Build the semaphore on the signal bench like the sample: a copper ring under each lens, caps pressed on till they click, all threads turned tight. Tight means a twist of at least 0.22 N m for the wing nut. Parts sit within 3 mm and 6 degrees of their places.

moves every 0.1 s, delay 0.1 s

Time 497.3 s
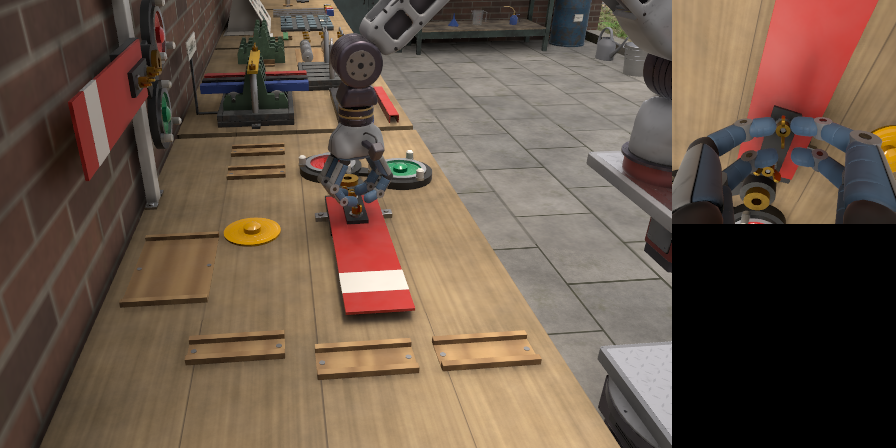C529 R505617491500600500409500458013t519485630i518515630m482515630r482486630e579497504

R500514500500506500500t500505500i500495500m500495500r500505500
R500514500500509500500
R500507500500514500500t500504500i500495500m500495500r500505500
R500503500500532500500t500498500i500495500m500495500r500505500
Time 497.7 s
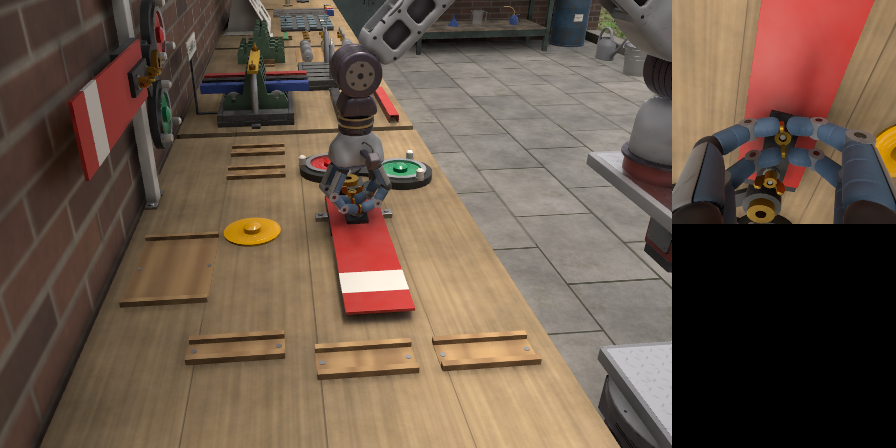C529 R505621491500600500403500474003t519490630i518509631m482510630r482491631e577499504

R500502500500550500500i500495500m500495500r500505500
R500501500500561500500t499500500i500499500m500499500r500501500
R500501500501563500500t500506497i500495496m500494496r500505496
R500501499501564500500t500510495i500490492m500488492r500511492
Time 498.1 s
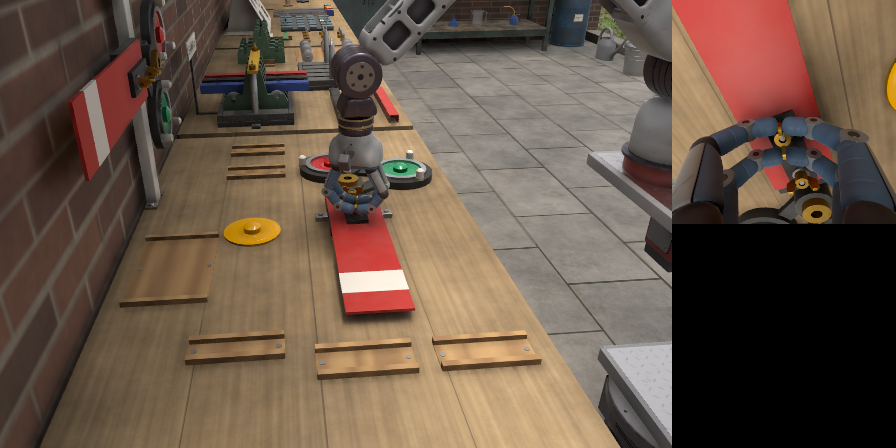C529 R505621492500600500411500545001t518489630i518506630m482509631r482492631e577499504

R500501499500563500500t500511494i500487491m500485490r500515490
R500500499500563500500
R499500500500563500500
R499500499501564500500
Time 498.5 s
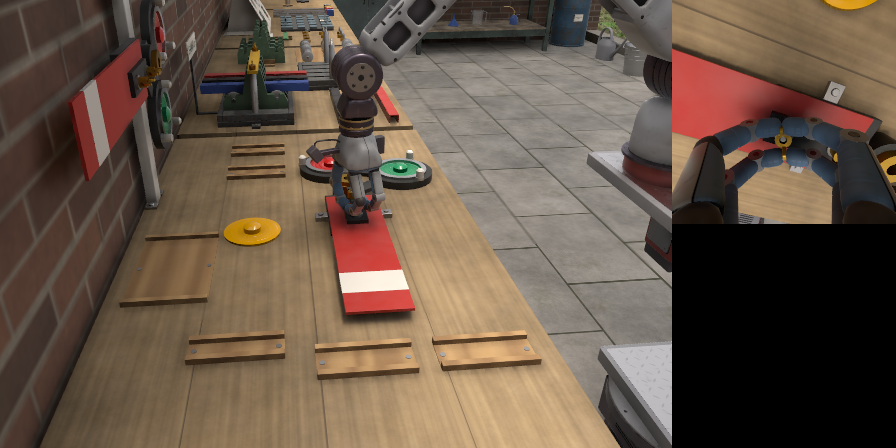C529 R506621492500600500489500599000t518491629i518506629m482508630r482493630e577499504

R499500499501564500500t500508495
R499500499500563500500
R499500499500563500500
R499500500500563500500
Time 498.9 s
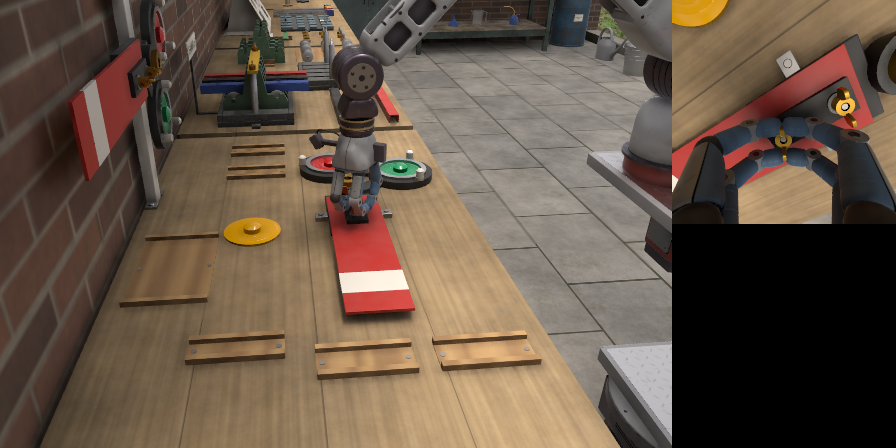C529 R506621491500600500561500579000t518491629i518506629m482508630r482493630e577499504

R499500500501559500500t500506496i500489494m500488493r500511493
R498498500500539500500t500502499i500496498m500496498r500504498
R498495500t500499500i500500501m500500501r500500501
R499490500500497500500i500501500m500501500r500499500
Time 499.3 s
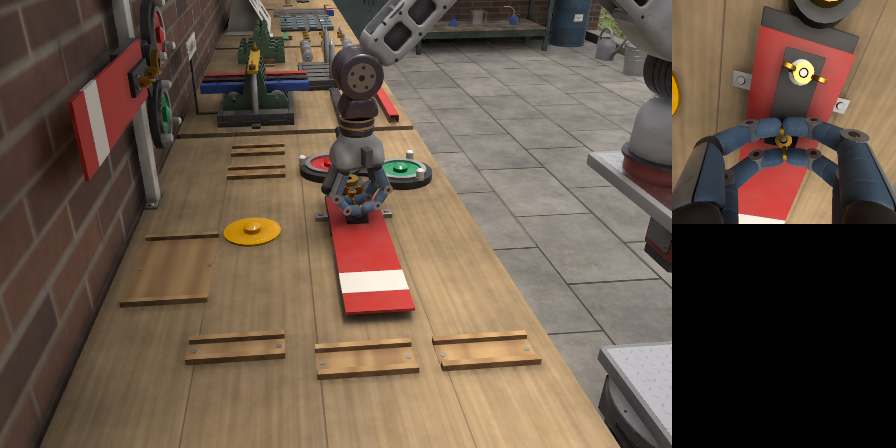C529 R506621491500600500594500534001t518490630i518507630m482509631r482493631e578499504

R499486500500486500500t500499499
R499488499500466500500i500500498m500500498r500499499
R499494500500448500500t500497500i500503499m500503499r500496499
R500498500500438500500t500496501i500506500m500505500r500494500
